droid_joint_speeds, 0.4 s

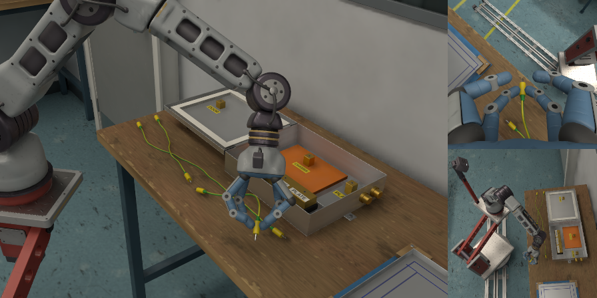R joints 95 36 86 -39 60 -163, 90 -624 142, -55 -1 -84, 1 100 -2, 30, tips 18 -23 130, 18 23 131, -18 11 147, -18 -11 147. Torso joints 404. Base. Camera -618 -659 758, 84 12 -54, 15 -99 2

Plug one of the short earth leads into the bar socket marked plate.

[0.08, 0.15, -0.47, 0.70, 0.32, -0.08, 0.76, 0.000, 0.000, 0.000, 0.000, 0.000, 0.000, 0.000, 0.000, 0.000, 0.000, 0.000, 0.000, 0.000, 0.000, 0.000, 0.000]
